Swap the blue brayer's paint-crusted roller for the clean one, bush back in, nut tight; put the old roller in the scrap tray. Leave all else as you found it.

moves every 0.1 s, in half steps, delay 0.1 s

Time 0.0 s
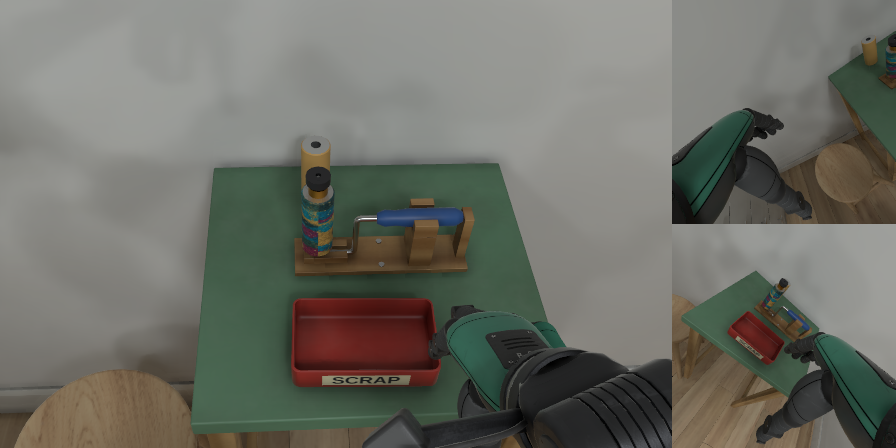C549 R527618304500600500486500599096t515488623i521606624m504606625r487607622l472604602e558565200 L426601331500600500515500401096t515512623i521394624m504394625r487393622l472396602e356579272

hold
B503499500
B510496500
B518493500
B526490500
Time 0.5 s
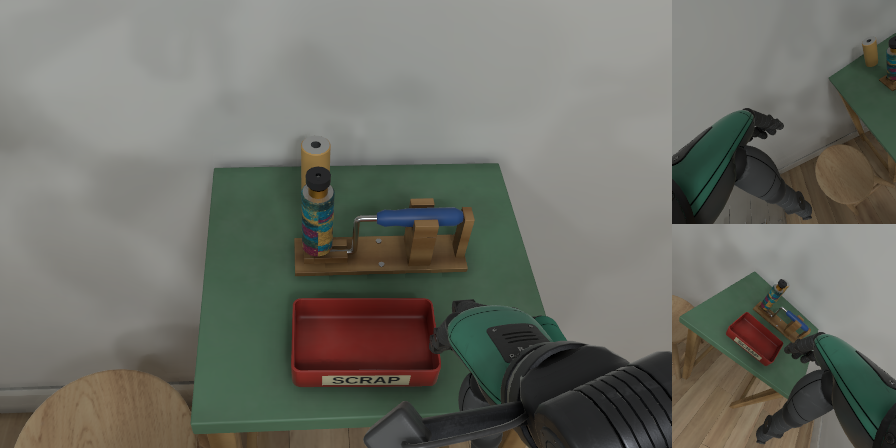C549 R527618306500600500486500599096t515488623i521606624m504606625r487607622l472604602e558565202 L426600333501600501515501401096t515512623i521394624m504394625r487393622l472396602e356579274

B532488499
B535487499
B534487500
B531488500
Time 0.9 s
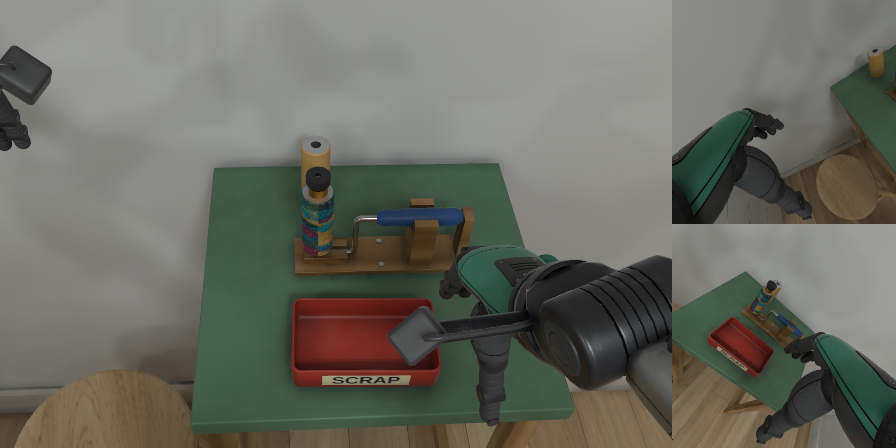C549 R531619321500600499486500599096t515488623i521606624m504606625r487607622l472604602e561565215 L430601349500600500515500401096t515512623i521394624m504394625r487393622l472396602e359579287

B526490500
B518493500
B509496500
hold
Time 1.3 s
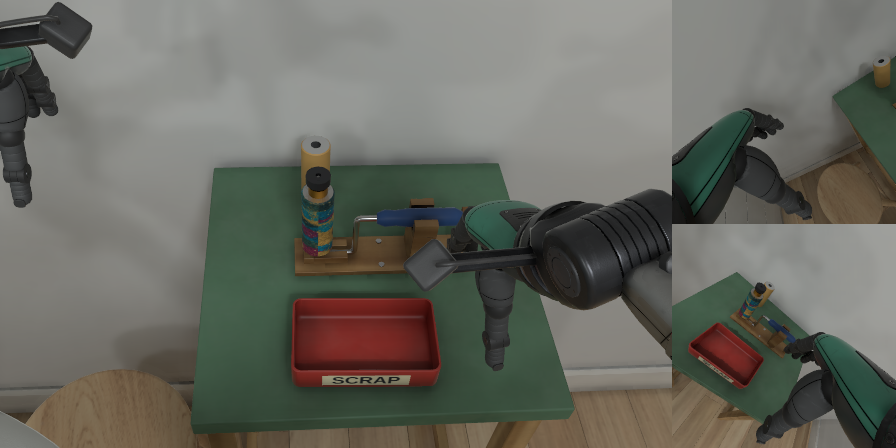C549 R533619332499600499486501599096t515488623i521606624m504606625r487607622l472604602e564565227 L433601359500600500515500401096t515512623i521394624m504394625r487393622l472396602e362579299

hold
hold
hold
hold
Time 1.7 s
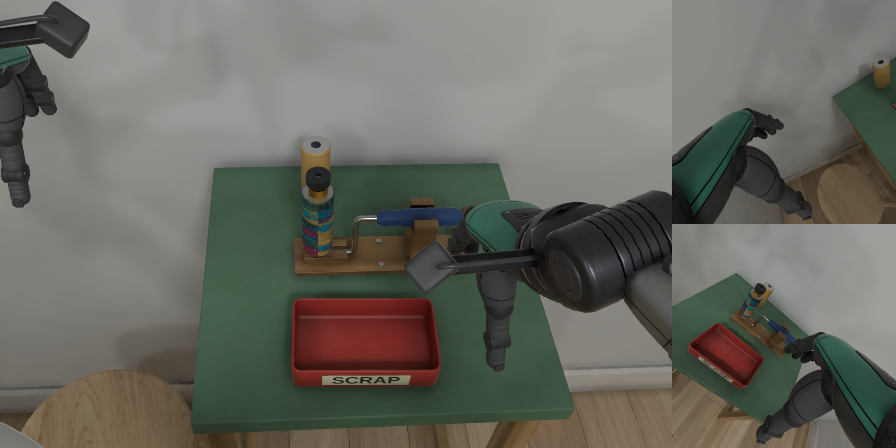C549 R533618331500600500486500599096t515488623i521606624m504606625r487607622l472604602e564565227 L433600358501600500515500401096t515512623i521394624m504394625r487393622l472396602e362579299

R500500500 L500500500
hold
hold
hold
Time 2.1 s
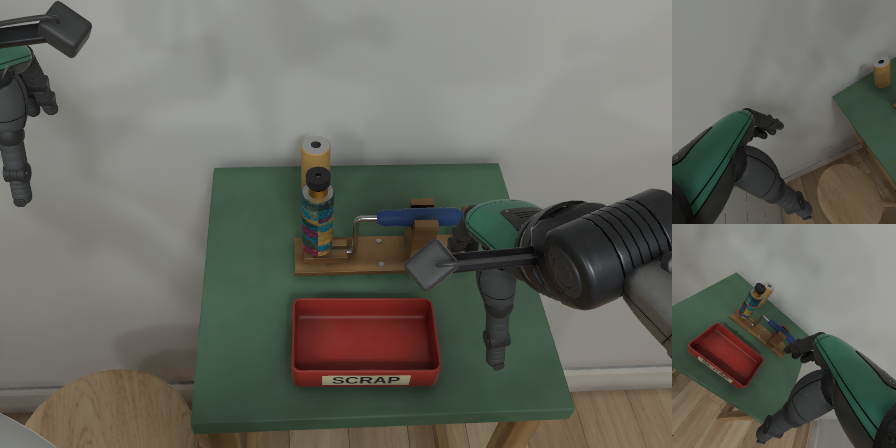C549 R533618331500600500486500599096t515488623i521606624m504606625r487607622l472604602e564565227 L433601358500600500515500401096t515512623i521394624m504394625r487393622l472396602e362579299

hold
hold
Ri501500500m501500500r500484501l500495502
Ri502500500r500456492l502471507
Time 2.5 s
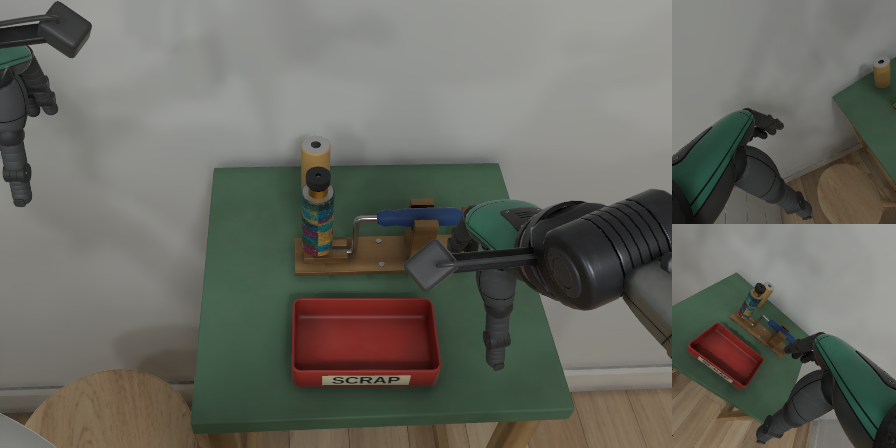C549 R533619331500600500486500599096t515488623i521606624m504606625r487606622l472604602e564565227 L433601359500600500515500401096t515512623i521394624m504394625r487393622l472396602e362579299

Ri502500500m502500500r502438465l506442491
Rr503453448l507442463
Rl505468455
Rr501497481l501493468
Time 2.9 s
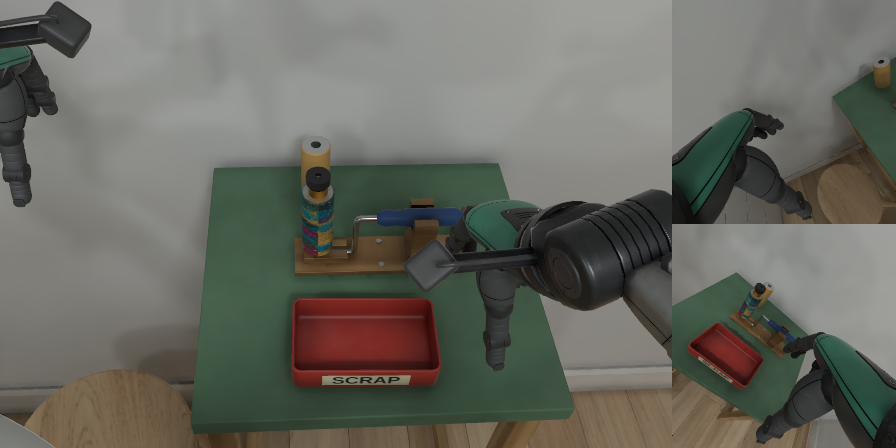C549 R533619331500600500486500599096t515488623i523606624m506606625r490540579l479539582e564565227 L433601359500600500515500401096t515512623i521394624m504394625r487393622l472396602e362579299

Rl500500490
Rr500501495l500501495
Rr500501496e514522504
Rr500500498e530548509
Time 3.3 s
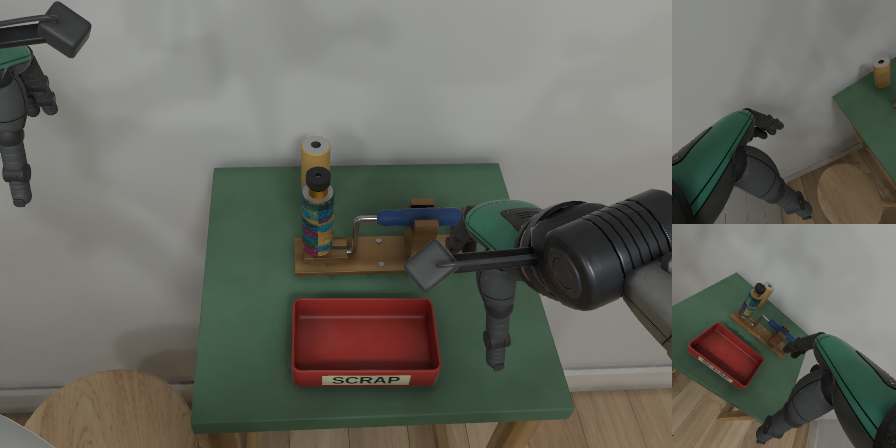C549 R533618331500600500486500599096t515488623i523606624m506606625r490540567l479539561e564565227 L433601359500600500515500401096t515512623i521394624m504394625r487393622l472396602e362579299

Rr500500499e534562513
Re532564515
Re529562519
Re525560519
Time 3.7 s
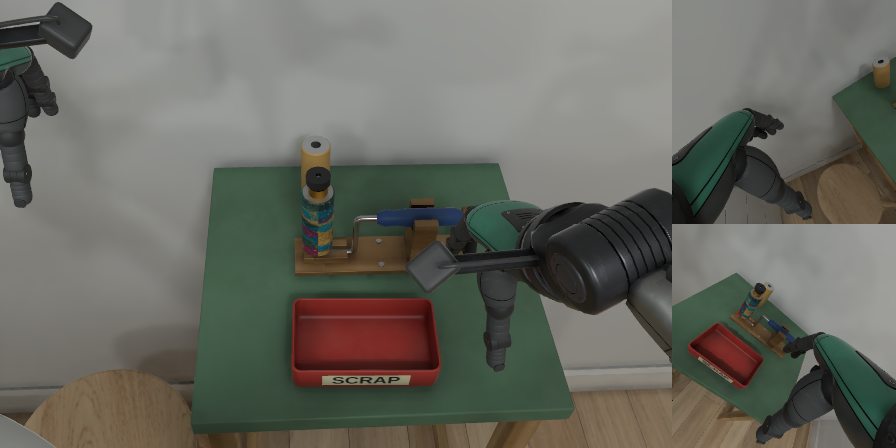C549 R533618331499600500486500599096t515488623i523606624m506606625r490540566l478539560e571577230 L433601359500600500515500401096t515512623i521394624m504394625r487393622l472396602e362579299

R500500498e521558519
Re517554522
R500500500e515550520
Re511546524
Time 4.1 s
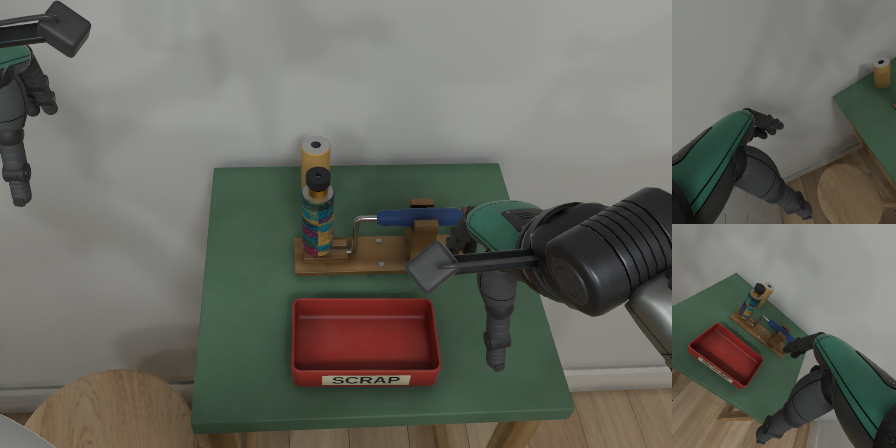C549 R533618331499600500486500599096t515488623i523606624m506606625r490540566l478539560e575590234 L433600359501600500515500401096t515512623i521394624m504394625r487393622l472396602e362579299

Re509544524
Re507540522
Re505538522
Re503536524
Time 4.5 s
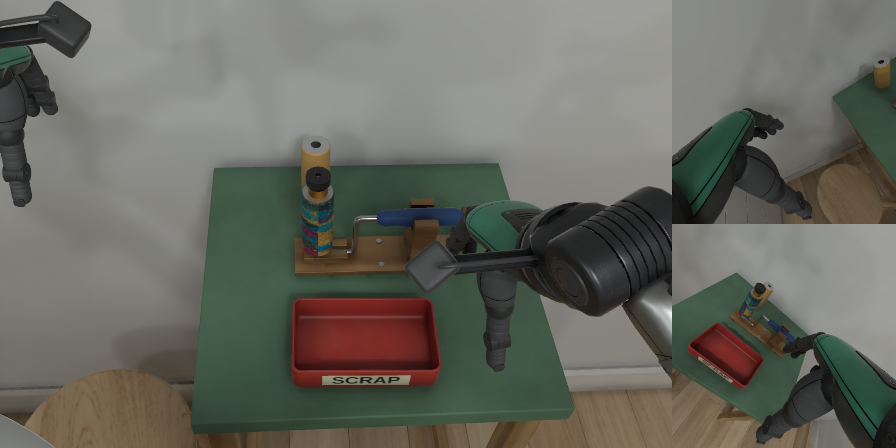C549 R533618331500600500486500599096t515488623i523606624m506606625r490540566l478539560e577599238 L433601359501600500515500401096t515512623i521394624m504394625r487393622l472396602e362579299

Re503534520
Re503534522
hold
hold
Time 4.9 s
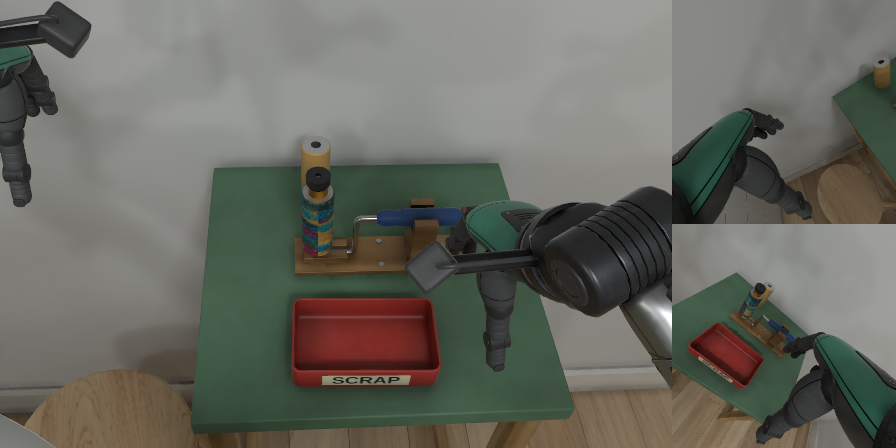C549 R533619331500600500486500599096t515488623i523606624m506606625r490540566l478539560e578607242 L433601358500600500515500401096t515512623i521394624m504394625r487393622l472396602e362579299

hold
R500500498
Rt500501500i500497501m500499500e493568542
R496500506500508500500t500506501i500490501m500493500
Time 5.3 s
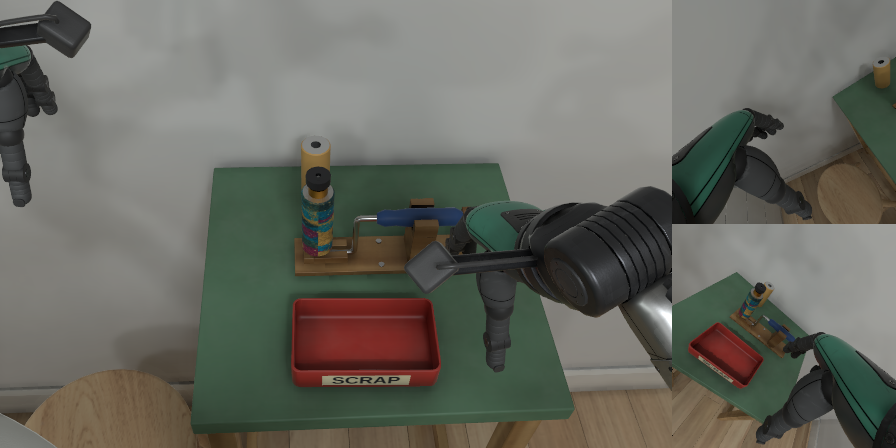C549 R533619331500600500486500599096t515488623i523605624m506606625r490540566l478539560e578608243 L433600358501600500515500401096t515512623i521394624m504394625r487393622l472396602e362579299

R487500518500516500500t500512501i500486501m500488500
R477504533500534498500t500514501i501488500m500488500
R467504547500554498500t500511500i501489500m500488500
R460504561500568500500t500510500i500489500m500488500
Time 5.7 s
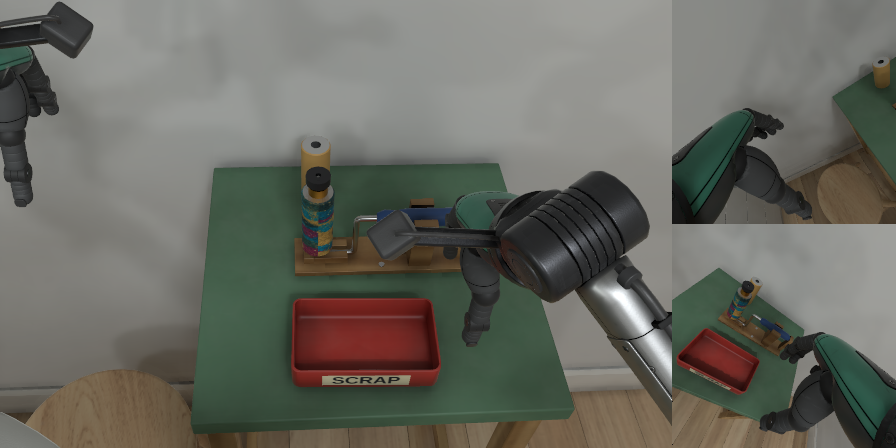C549 R530619336500600500505500600076t515501624i524590625m506594625r490540566l478539560e578612252 L433601359500600500515500401096t515512623i521394624m504394625r487393622l472396602e362579299

R456506569500576500500t500512500i500489500m500488500
R452508571500578500500t500511500i500496500m500490500e463400625
R452506571502580500500t500504500i500496500m500495500e443400626
R454502571502580498500t500503500m500497500e425408620
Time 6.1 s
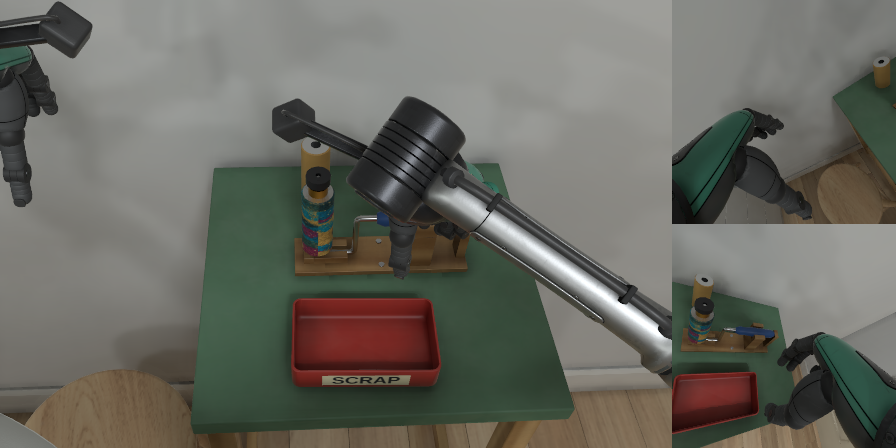C549 R521621351499600499557501582050t515514624i524580626m506580625r490540566l478539560e575593276 L433600359500600500515500401096t515512623i521394624m504394625r487393622l472396602e362579299

R454506569500580498500t500505499i500496499m500497499
R452506569502578500500t500499500i500499500m500499500e397434601
R452508569502578500500t500501500i500501500e384434585
R454504569502578500500i500501500e374446575
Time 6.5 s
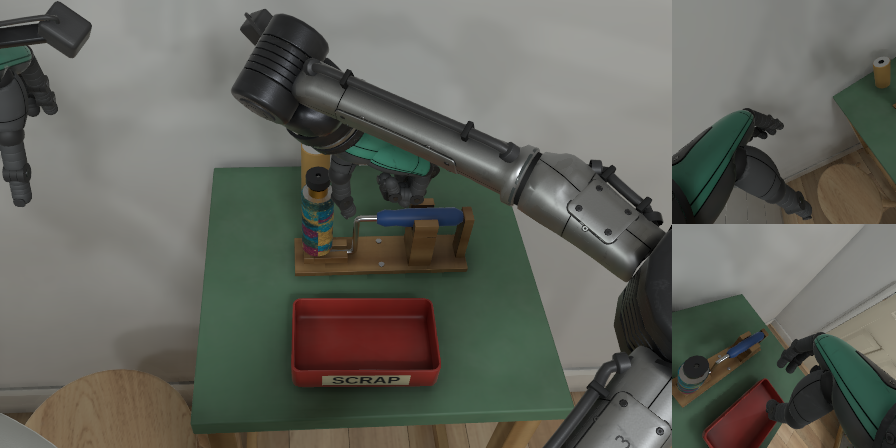C549 R511623366500600499593501536046t515516624i524577625m506577625r490540566l478539560e556576300 L433601359500600500515500401096t515512623i521394624m504394625r487393622l472396602e362579299

R452504569502578500500t500501500e370476572
R456506567502576500500e374506565
R460506563500570500500e373522554
R469504549502554500500e389518535
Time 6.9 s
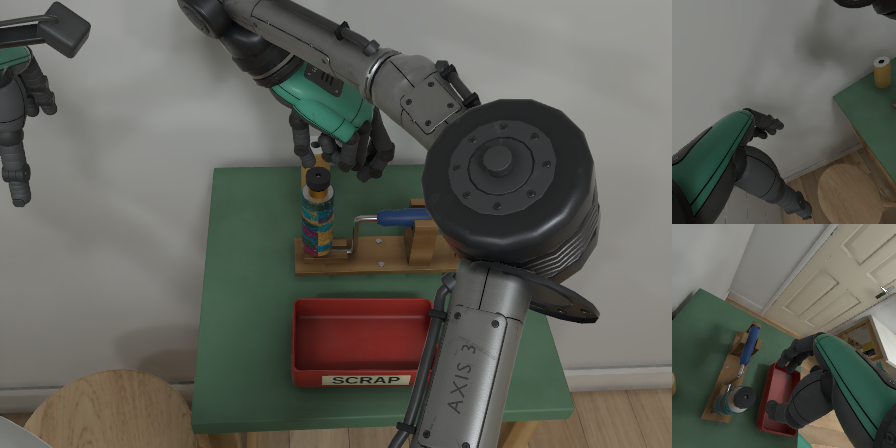C549 R501624380500600499598500479046t515516624i524577625m506578625r490540566l478539560e528570316 L432601359500600500515500401096t515512623i521394624m504394625r487393622l472396602e362579299

R479502533502534500500e416512516
R490496516502518500500e454506505
Re484502502
hold
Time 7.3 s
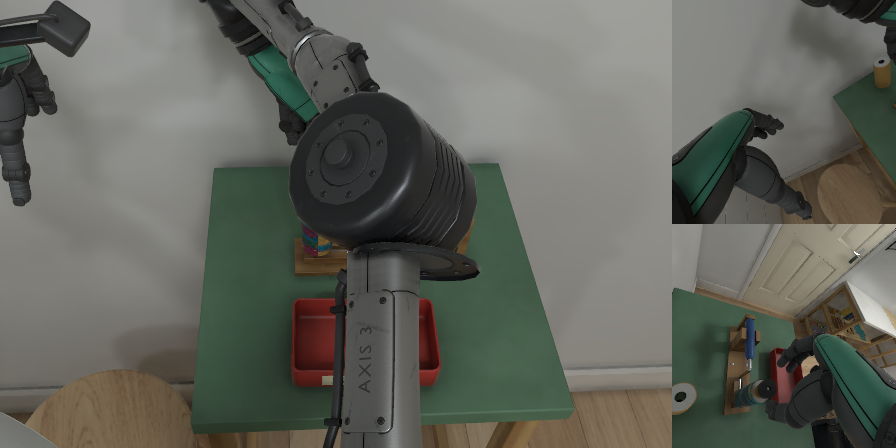C549 R497625387500600499590499456046t515516624i524577625m506578625r490540566l478539560e509573321 L432600359501600500515500401096t515512623i521394624m504394625r487393622l472396602e362579299

R500500500502500500500
R500500502
Rt500501500m500499500
R500508498500502500500t500503500i500499500
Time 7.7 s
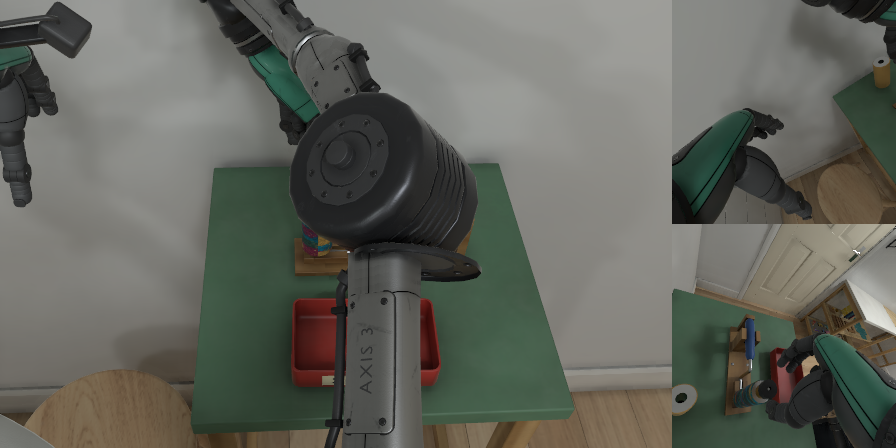C549 R497625387500600500590500456046t515516624i524577625m506578625r490540566l478539560e509573321 L433601359500600500515500401096t515512623i521394624m504394625r487393622l472396602e362579299

R500520494500506500500t501516497i499493499m500492498r500500499l501500499
R500534494500506502500t500502500i500497500m500497500r500500501l501500500
R500544496500506502500t501512498i500494500m500493499r500500499l500500499
R500540498500504500500t499493501i501502501m500502501r500500501l500500501
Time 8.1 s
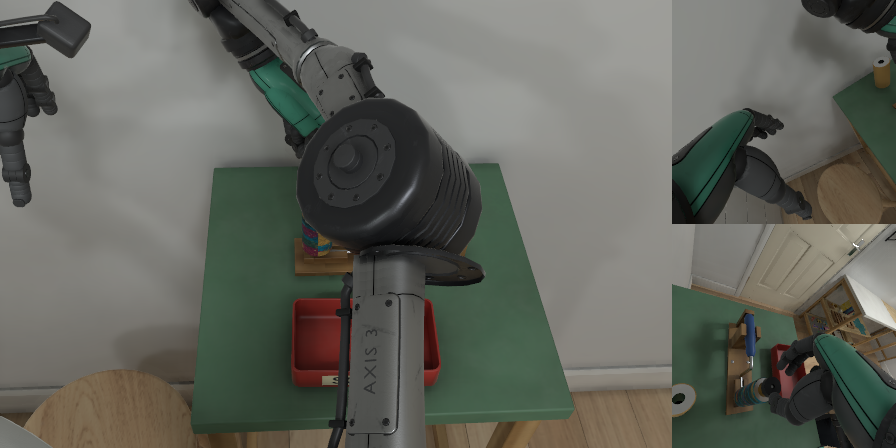C549 R497630386500600500588500453033t515524623i523573625m506573625r490540566l479539559e510575322 L433601359501600500515500401096t515512623i521394624m504394625r487393622l472396602e362579299

R498528498
R498514498t499492501i500503500
hold
hold
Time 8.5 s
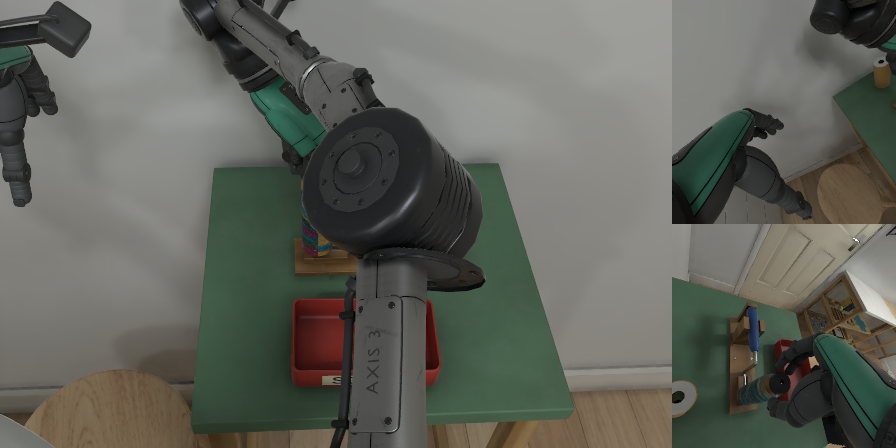C549 R497636386500600500588500452040t515520624i524574625m506574625r490540566l479539560e511578322 L432601359501600500515500401096t515512623i521394624m504394625r487393622l472396602e362579299

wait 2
R500500496t500504500i500497500m500496500
R502502494t500510500i500491500m500491500
Rt500512500i500489500m500488500
Rt500511500i500488500m500489500
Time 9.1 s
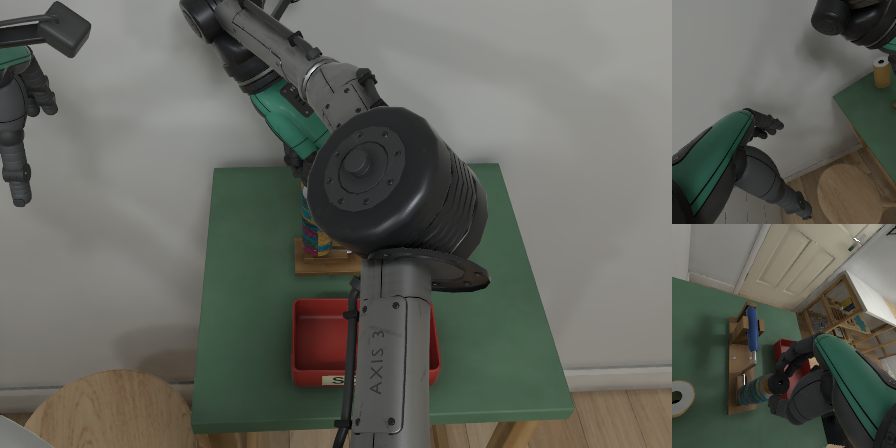C549 R497636385500600500588500452028t515525624i524569625m506568625r490540566l479539560e512577322 L432601359501600500515500401096t515512623i521394624m504394625r487393622l472396602e362579299

Rt501501499i500501499m500500499r500500499l500500499
Rt502514496i499496498m500497497r500500497l500500498
Rt503526489i498490495m500491494l500500497
Rt504530488i498486495m499487494r500500497l501500497
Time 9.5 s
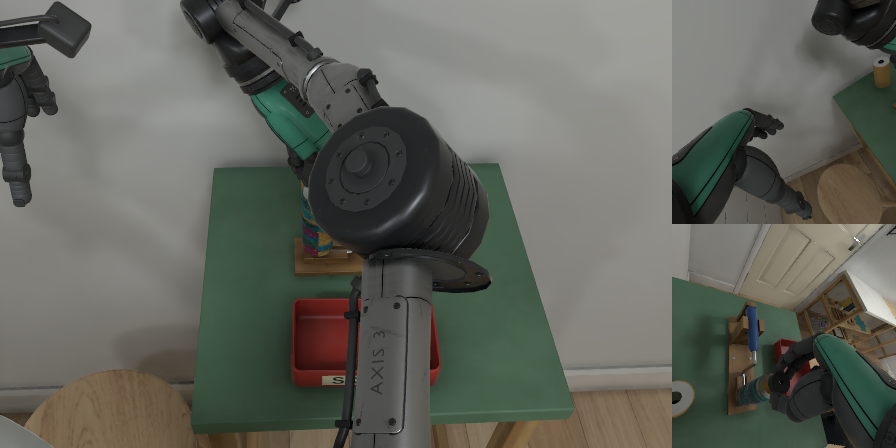C549 R497636385500600500588500452022t515529624i524566625m506565625r490540565l479539559e512577322 L432601359500600500515500401096t515512623i521394624m504394625r487393622l472396602e362579299

R502498502500494500500t504530488i498483495m499485494r500500497
R504496506500484500500r500500497l501501498e500490496
R504498506500472500500r500500497l500500498
R502498504500464500500t503531487m500488495r500500497l500500498
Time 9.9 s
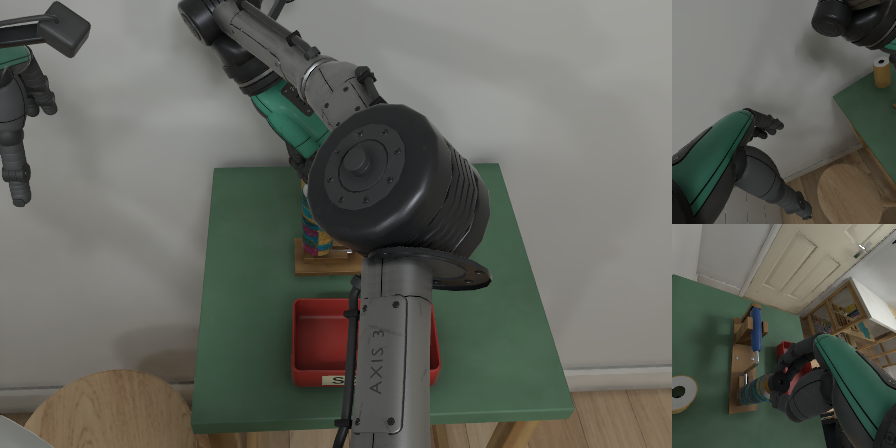C549 R497636386500600500591500459020t516529624i524565625m505562624r490540561l479540555e512576322 L432601359501600500515500401096t515512623i521394624m504394625r487393622l472396602e362579299

R502498504502460500500
R504498504502460500500t500531487m500490496r500501497l500501498
R504498504500460500500e526478485
R504498506500460500500t496531487l500501498
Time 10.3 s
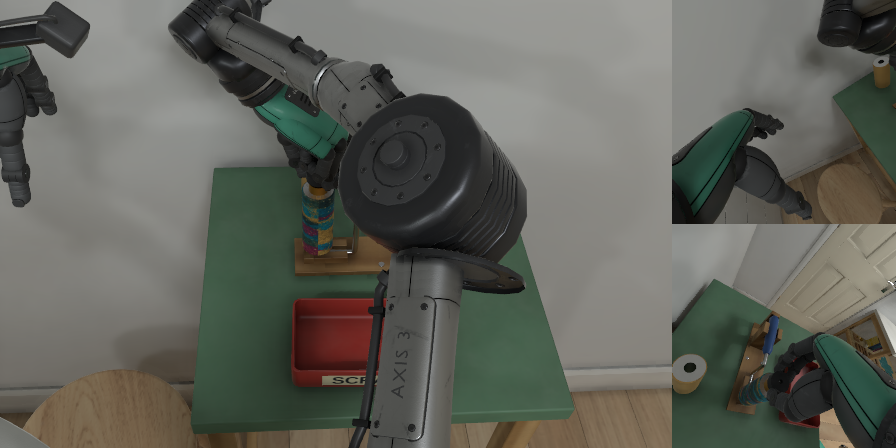C549 R497636386500600500599500487018t521529624i525565625m505560624r491540558l479540553e517573320 L432601358501600500515500401096t515512623i521394624m504394625r487393622l472396602e362579299

R504498506502458500500r499501499
R504498508502460500500t493530487m501492496l500501499
R504498508500474500500
Rt492531487r500502499
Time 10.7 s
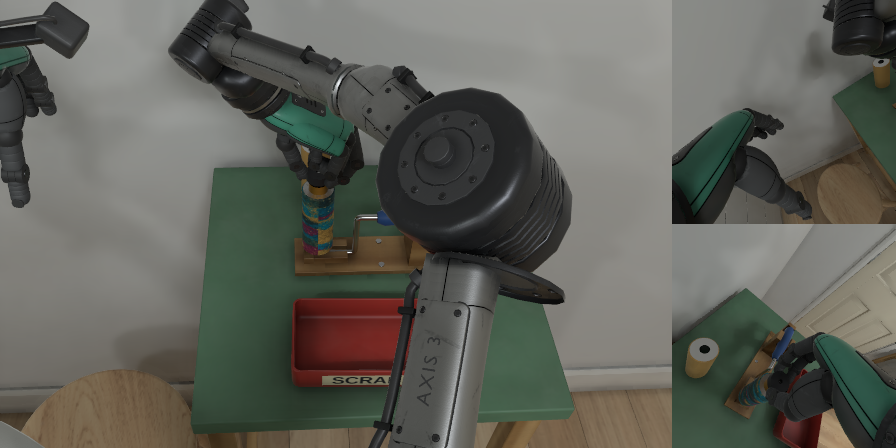C549 R497636386500600499599500514018t521529624i525565625m504560624r490541557l478541551e522569317 L432600358501600500515500401096t515512623i521394624m504394625r487393622l472396602e362579299

R502498506502498500500
R504498504
Rt501530488i496486495m501486495
R506498500500496500500t504527490i497488496m501487495
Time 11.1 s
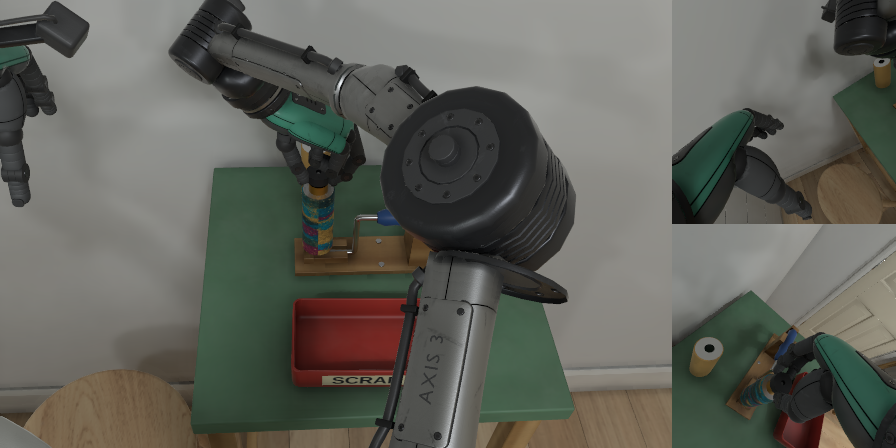C549 R497636387500600500599500516019t510530623i525563625m505564625r490543556l478542551e523569317 L432601359501600500515500401096t515512623i521394624m504394625r487393622l472396602e362579299

R504498500500472500500t504522492i497491497m501490496e530502491
R504500500500444500500t504519494i498493497m501492497e562510482
R506500498500416500500t504517495i498494498m501493498
R506500498500396500500t504516496i498494498m501494498e601514455
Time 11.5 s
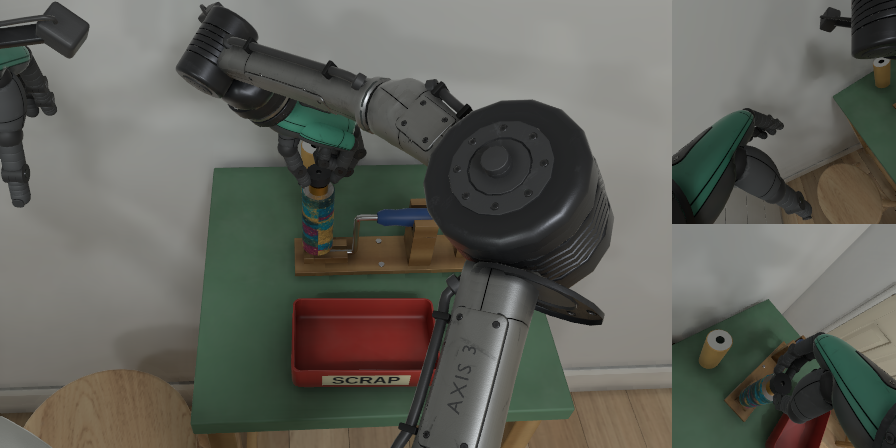C549 R497636387500600499590500543020t510529624i525563625m506564625r490543556l478542551e529570315 L432601359501600500515500401096t515512623i521394624m504394625r487393622l472396602e362579299

R504500498502386500500t503515496i498495498m500495498e611536449
R504500498502384500500t502514496m500496498
R504500496500386500500m500497499
R502500496500388500500t501513497i499494499e567538450
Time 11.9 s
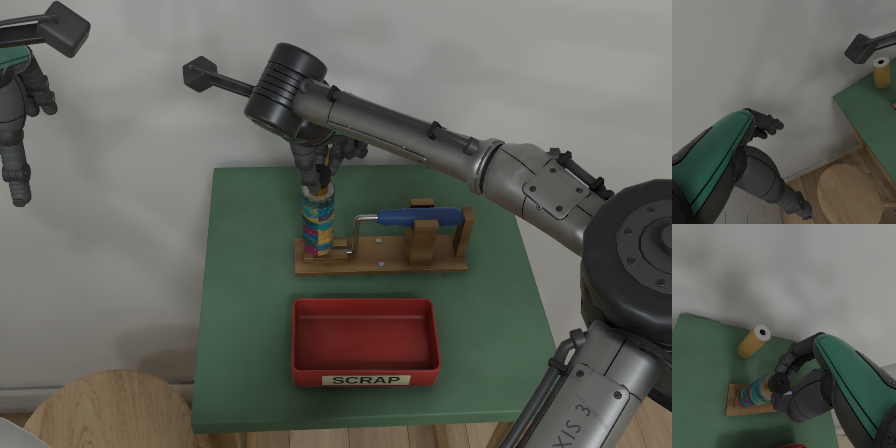C549 R497636386501600499529501596021t513528624i524565625m506564625r490543556l478542551e550576306 L433601358501600500515500401096t515512623i521394624m504394625r487393622l472396602e362579299

R502500498502396502500t500512497
R502500498502404502500
R502500498500408502500t501511497
R500500500500410502500
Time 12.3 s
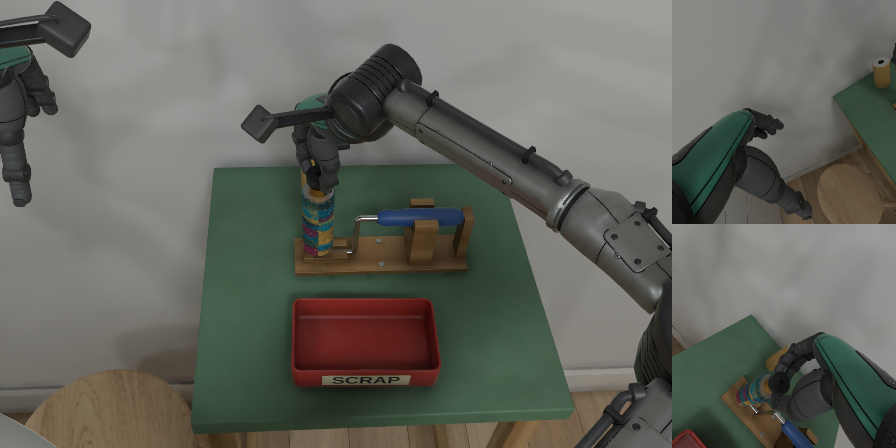C549 R497636385501600500456501590021t513529624i524566625m506564625r490543556l478542551e561583298 L433600358501600500515500401096t515512623i521394624m504394625r487393622l472396602e362579299

R500500500500410502500
R500500500500402502500e475552541
R500500500500390502500
R500502500498384502500
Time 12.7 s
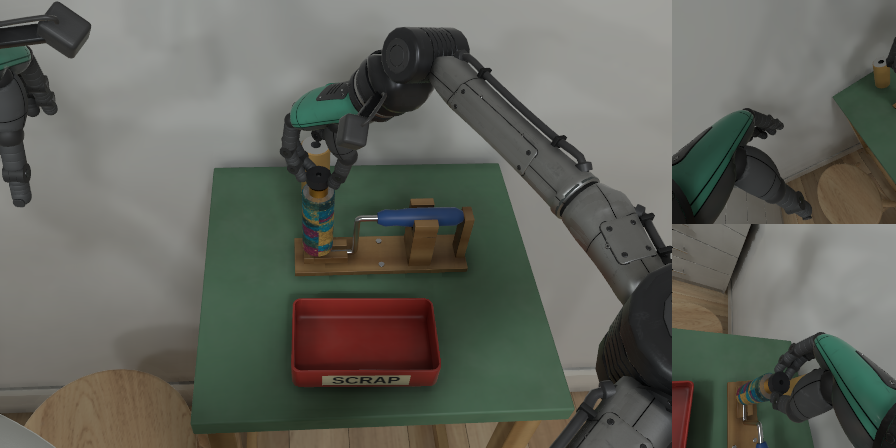C549 R497636385501600500409501541021t514529624i524566625m506564625r490543556l478542551e559591302 L433601358500600500515500401096t515512623i521394624m504394625r487393622l472396602e362579299

R500500500500384500500
R500500498500388500500e388500573
R500502498498396500500
R498500498498416500500
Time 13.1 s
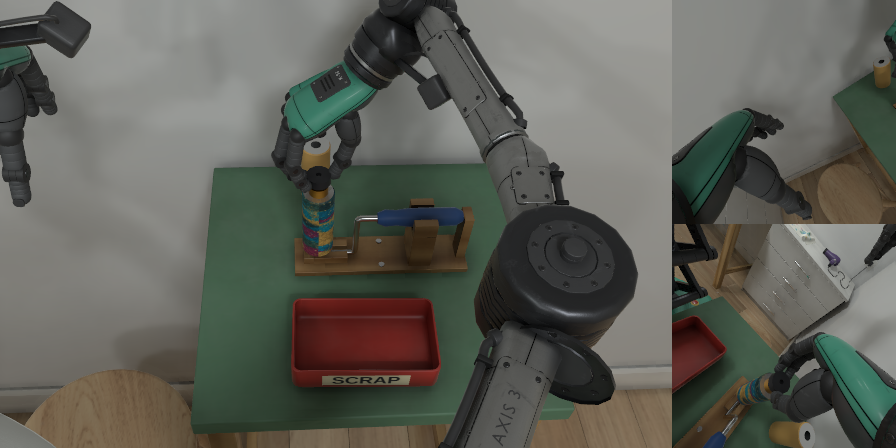C549 R497636386500600501408500460021t514529624i524566625m506565625r490543556l478542551e541594317 L432600359500600500515500401096t515512623i521394624m504394625r487393622l472396602e362579299

R498500498498454500500
R500500498500484498500
hold
hold
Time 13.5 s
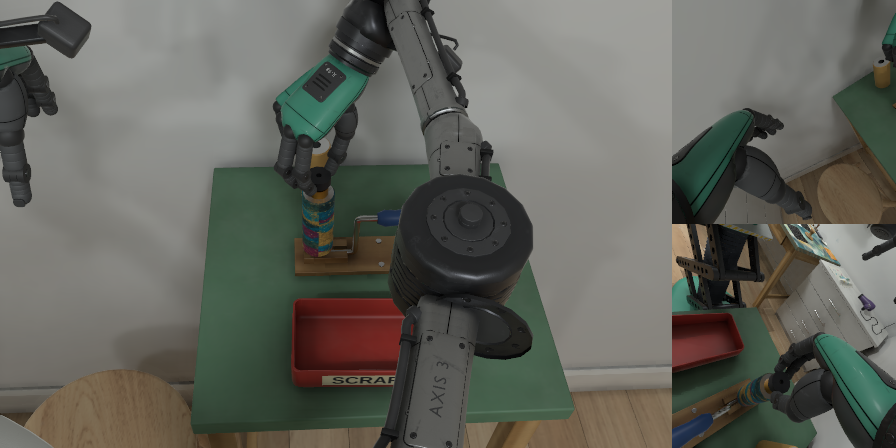C549 R497636385500600500424500435021t514529624i524566625m506565625r490543556l478542551e524594324 L433601359500600500515500401096t515512623i521394624m504394625r487393622l472396602e362579299

R500500500500506500500t501506499i499496499m500497499
R500500500500518500500t500501500i500499500m500499500e532494491
R502500502500554500500t500499500i500501500m500501500
R502500502500588500500t500499500i500502500m500502500
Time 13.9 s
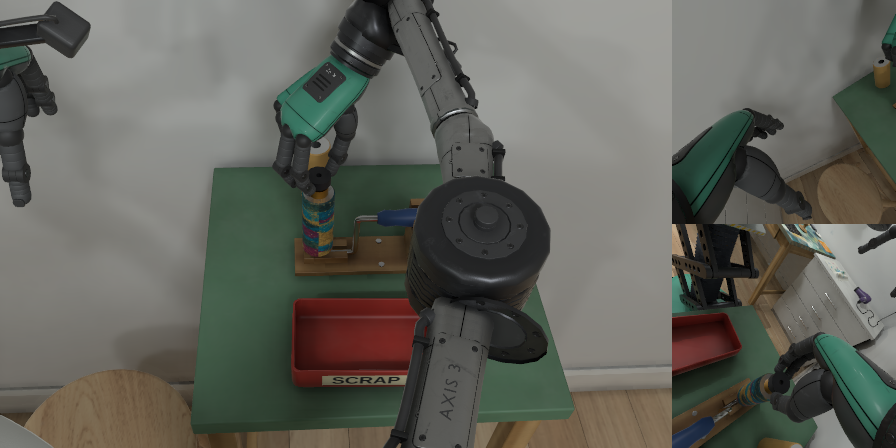C549 R497636386500600500418501443023t513528624i524566625m506565625r490543556l478542551e527593323 L432601359501600500515500401096t515512623i521394624m504394625r487393622l472396602e362579299

R502498498500606500500t501498500i500503500m500503500e622498433
R502498498500610502500t501498500i500503500m500502500
R500496498502610502500t501493500i500507500m500508500r500498502l500499502
R500498500502610502500t501492500i500507500m500509499r500499504l501498503e570486432
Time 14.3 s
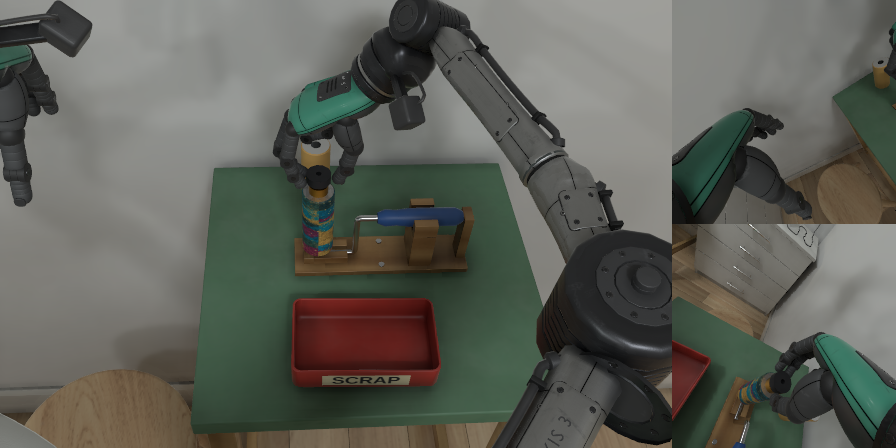C549 R498636385501600499401502517029t514525624i524570626m507569626r490543556l478542551e550593310 L433600358500600500515500401096t515512623i521394624m504394625r487393622l472396602e362579299

R500496500502604502500m500506500r500497505l501498505
R500498500502598502500r500499506l500500504
R498498500502596500500r500500504l500500502
R498496500502596500500r500501503l500500502
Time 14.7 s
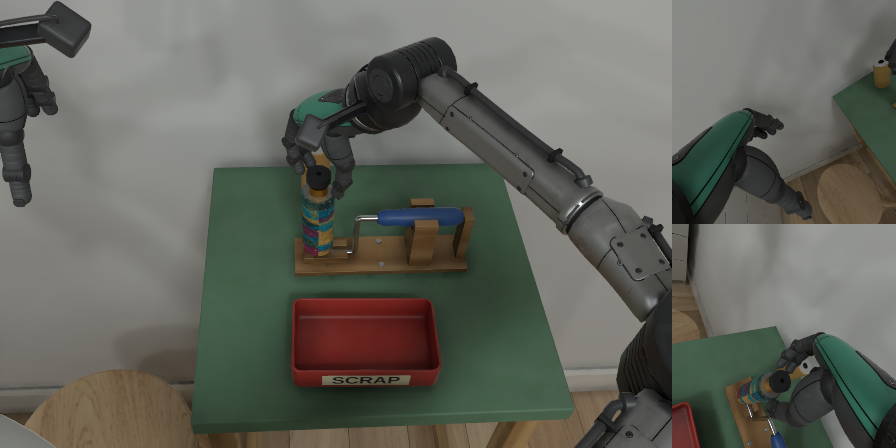C549 R497636385500600499440501580043t514518624i524576626m507576626r490540563l478540556e561590299 L433601359501600500515500401096t515512623i521394624m504394625r487393622l472396602e362579299

R498496500502598500500r500500502e484470508
R498498500502604500500r500500502l500500502
R500496502502608498500
R500498502500608498500r500500501
